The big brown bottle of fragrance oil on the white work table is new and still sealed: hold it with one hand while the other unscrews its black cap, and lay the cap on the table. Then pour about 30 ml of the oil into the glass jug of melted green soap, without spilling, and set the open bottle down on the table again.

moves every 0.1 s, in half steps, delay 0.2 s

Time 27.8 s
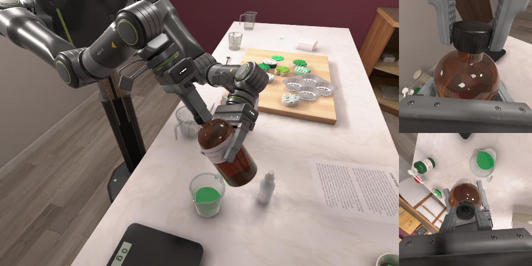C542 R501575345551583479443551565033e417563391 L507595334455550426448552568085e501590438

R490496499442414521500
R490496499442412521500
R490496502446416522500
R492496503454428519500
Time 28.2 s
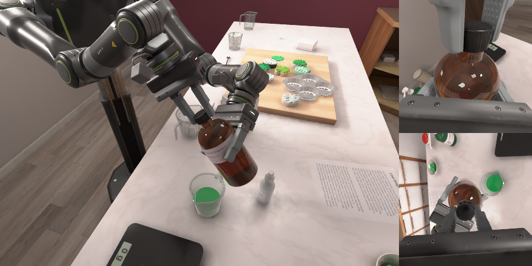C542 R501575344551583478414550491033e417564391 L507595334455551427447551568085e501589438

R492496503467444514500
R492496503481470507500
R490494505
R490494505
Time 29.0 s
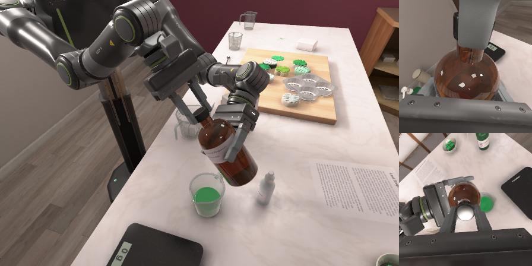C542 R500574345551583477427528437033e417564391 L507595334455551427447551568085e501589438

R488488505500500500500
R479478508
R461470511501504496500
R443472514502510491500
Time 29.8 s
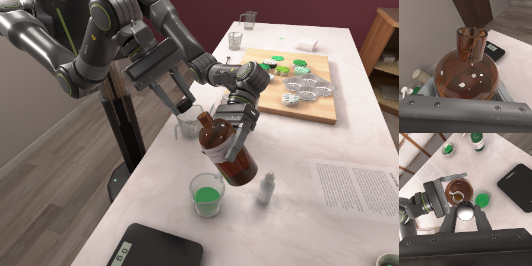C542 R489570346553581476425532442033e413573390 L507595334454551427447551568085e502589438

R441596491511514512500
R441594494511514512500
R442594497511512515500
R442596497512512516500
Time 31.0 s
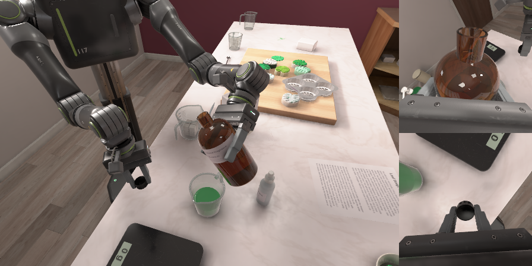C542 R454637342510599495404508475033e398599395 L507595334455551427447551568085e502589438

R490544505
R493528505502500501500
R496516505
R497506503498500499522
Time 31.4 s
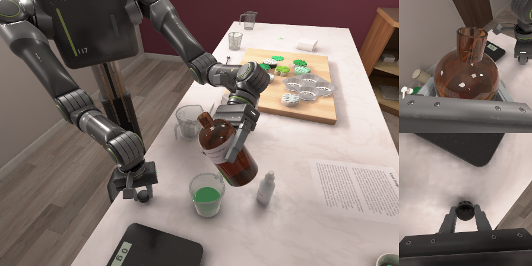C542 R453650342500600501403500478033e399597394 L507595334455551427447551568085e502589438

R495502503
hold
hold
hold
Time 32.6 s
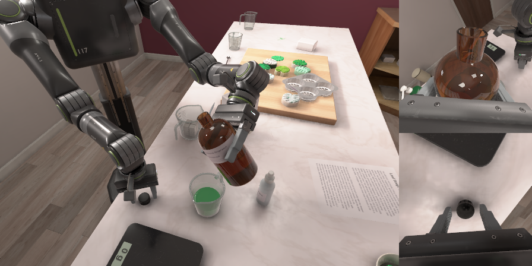C542 R453648342500600500403500478055e399597393 L507595334454551427445548568085e501589438

R446428455480508493500 L486488507517486517500
R435442443474512488500 L485484505520484520500
R432456441471514485500 L482484505520484523500
R434462442472514486500 L482486505520482523500
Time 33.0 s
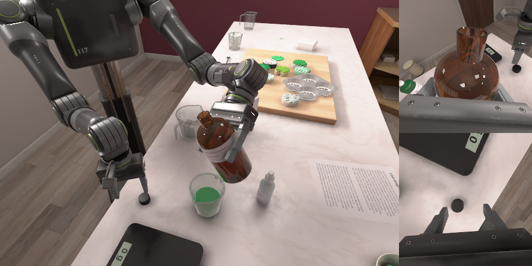C542 R445633334504599490402502482069e393601392 L505594334455554429433533567085e501588437

R440466447474512488500 L483490507521482521500
R449470455480510490500 L484490510521482521500
R459476464485506492500 L484490510521482521500
R472482478491504495500 L484490510523482523500
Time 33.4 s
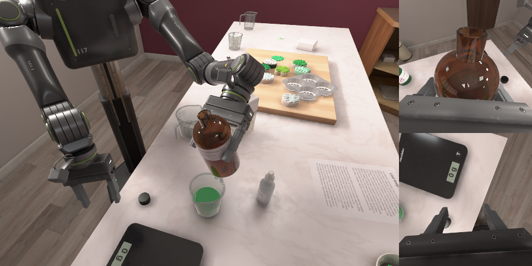C542 R431625322512594469401509490069e382607389 L502593335454558432421508560085e500588436

R481488489494502498500 L482490508523482523500
L479492511521484521500
R496498502 L479496511521484521500
R497498503 L480502514524482521500
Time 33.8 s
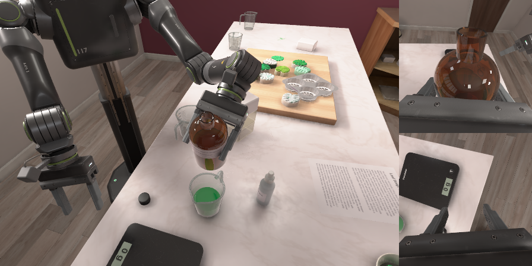C542 R426622317514592463401512492069e378607388 L499592336453561436414484548085e499587434

L477508514524482521500
L476512516523482523500
L474514517523482523500
L472524520526484522500
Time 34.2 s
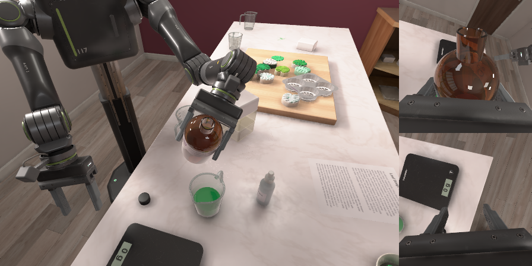C542 R426622317514592463401512492069e378607388 L494594338451564441413462531085e497589434

L470536522524486524500
L466556526524486524500
L465570531524486521500
L468572530521490518500
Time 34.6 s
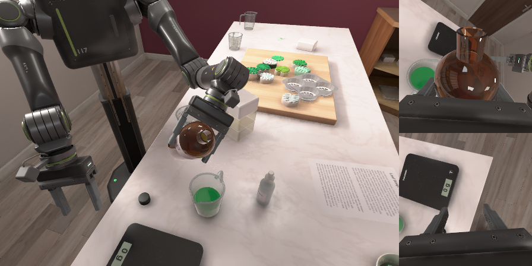C542 R426622317514592463401512492069e378607388 L488602342447565446419443512085e493595437

L471564527517492517500
L476552524512494513500
L480538520511496509500
L487522515508498507500
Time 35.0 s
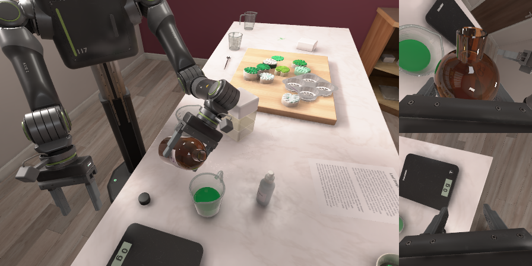C542 R426622317514592463401512492069e378607388 L482618348442565451427432497085e488604442

L491510511505498504500
L496502507
L498496506502500501500
hold
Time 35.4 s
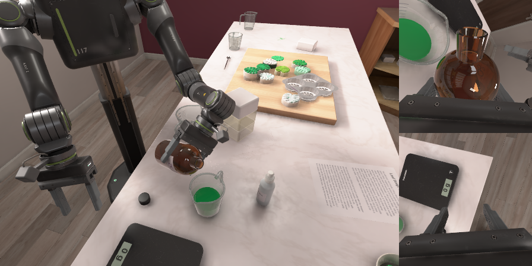C542 R426622317514592463401512492069e378607388 L480624350441565452429430492085e487607443

hold
L499494504502500501500
hold
R499498502
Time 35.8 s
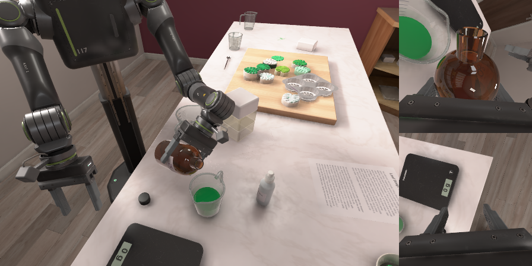C542 R426622317514592463401512492069e378607388 L480624350440565453430429492085e487607443

R502498501 L497492503502500501500
R500498503
hold
hold
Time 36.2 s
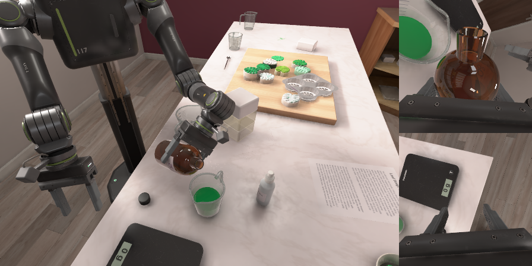C542 R427622316514592463401512492069e379607388 L480624350440565453430429492085e487606443

L498494506505500504500
L496494507511500509500
L496494507515500513500
L496496507520498517500
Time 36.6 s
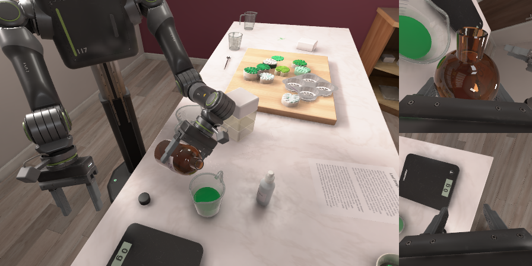C542 R427622317514592463401512492069e379607388 L480624350439564454431428491085e488605442

L496494507523498520500
L495490509523500520500
L495482509521500518500
L495478509518500516500
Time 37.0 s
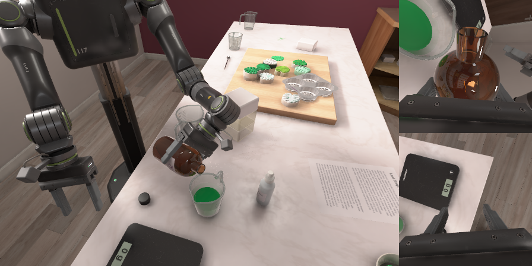C542 R427622316514592463401512492069e379607388 L479624351431562463442422479085e490600439

L496476507514500515500
L496480507512500511500
L496486507509500508500
L496488505
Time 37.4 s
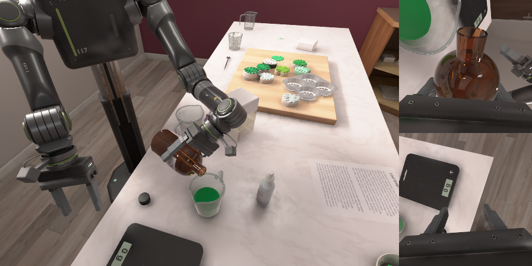C542 R427622316514592463401512492069e379607388 L478621352424557470451419469085e491596436

L497490503503500503500
hold
L498494506
hold
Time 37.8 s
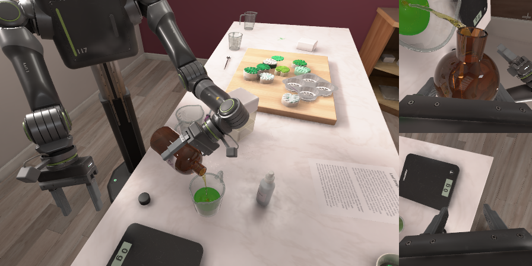C542 R427622317514592463401512492069e379607388 L478620352422556472453418466085e491595435

hold
hold
hold
hold
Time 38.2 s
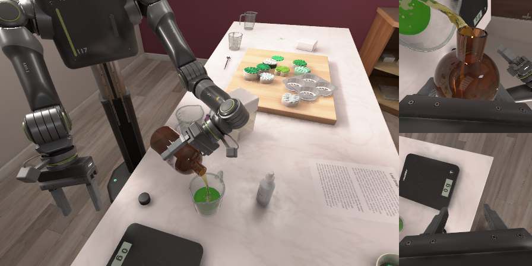C542 R427622317514592463401512492069e379607388 L478620352422556472453418466085e491595435

hold
hold
hold
hold
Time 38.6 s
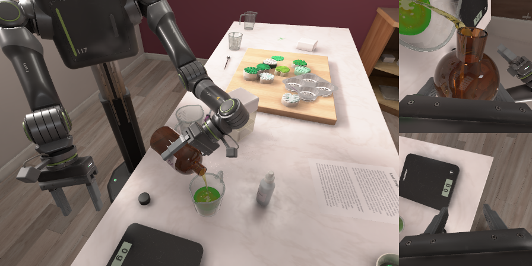C542 R427622316514592463401512492069e379607388 L478620352422556472453418466085e491595435

hold
hold
hold
hold
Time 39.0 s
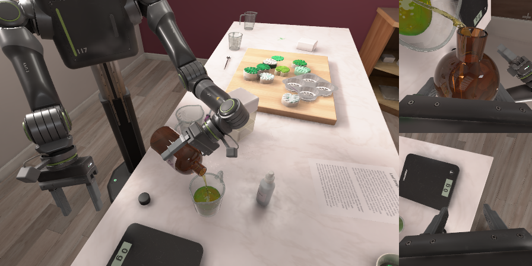C542 R427622316514592463401512492069e379607388 L478620352422556472453418466085e491595435

L499504504491500492500
L500512503482500484500
L500514500477500480500
L501508498476500479500
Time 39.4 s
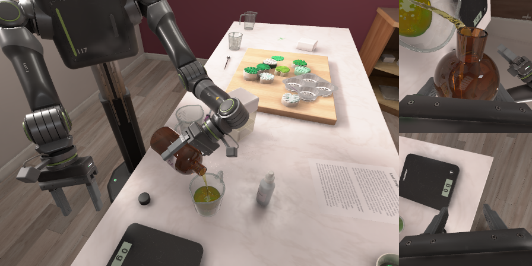C542 R427622316514592463401512492069e379607388 L479622352425558469449419470085e491598437

L503502500476500476500
L504494501476500476500
L506478508476500476500
L510460519477500475500
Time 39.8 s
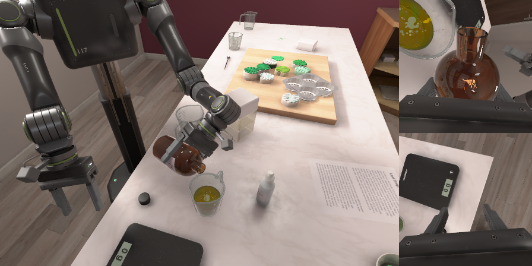C542 R427622317514592463401512492069e379607388 L479624351434563459437424484085e489603441

L516444533480498474500
L523436541480496474500
L534432537480498472500
L549434529480500472500
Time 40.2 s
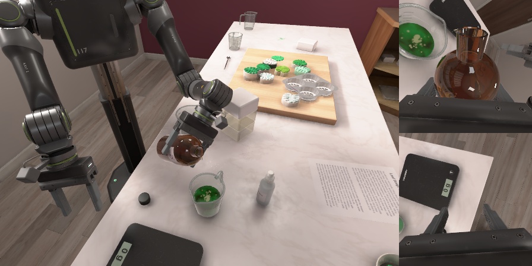C542 R427622316514592463401512492069e379607388 L483615355450566445421438497085e489611450

L573444516481502476500
L591454508482504479500
L601468506482504481500
L603480510482502481500
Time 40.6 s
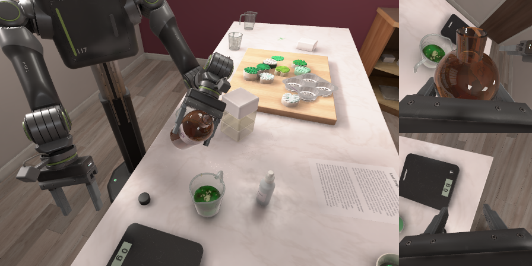C542 R427622317514592463401512492069e379607388 L496603360463566434410456507085e500607455

L603490516482500484500
L602496520482498484500
L602502520485496484500
L602504517486496485500
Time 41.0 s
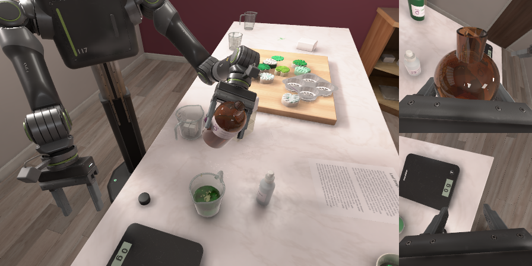C542 R427622317514592463401512492069e379607388 L520601361470560425406470514085e512601464

L600506519485496487500
L601508522485494487500
L599514526486492488500
L597518529485490487500
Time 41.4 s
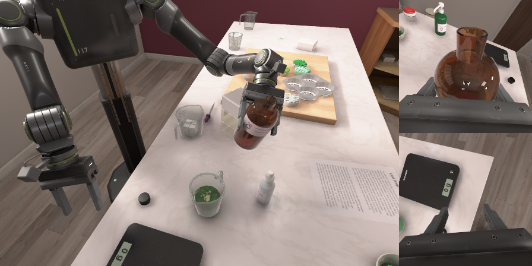C542 R427622317514592463401512492069e379607388 L544603364478552418403482514085e519596470

L594524529485490487500
L590530525486488488500
L578544518485488487500
L557560510485490490500
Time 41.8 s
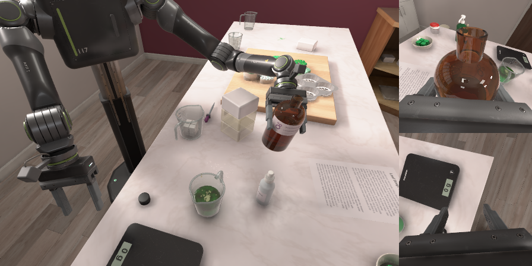C542 R427622317514592463401512492069e379607388 L566609369489543411401493509085e523592473

L527564505490494494500
L504554501495496496500
L492540501
L489524504500500500500
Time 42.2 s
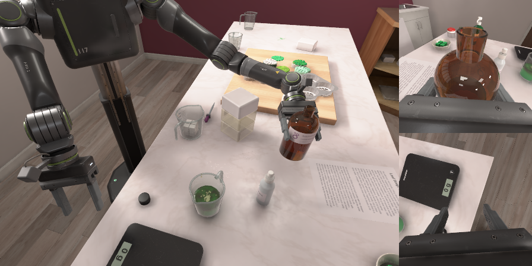C542 R427622316514592463401512492069e378607388 L579623371497535406400500503085e521590467

L490512505
L489502504
L489496504
hold
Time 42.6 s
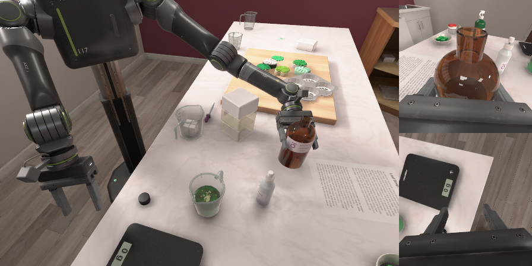C542 R427622317514592463401512492069e378607388 L578629370498534406400500503085e521588462

hold
L490494505
L490496505498500499525
hold
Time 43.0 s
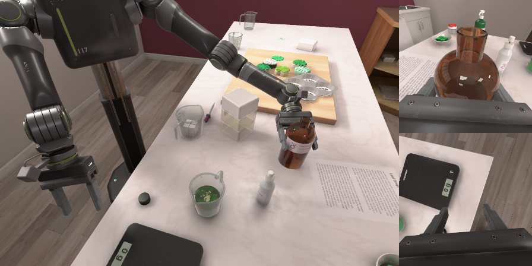C542 R427622317514592463401512492069e379607388 L578629370498534406400501503085e521588462

hold
hold
hold
hold
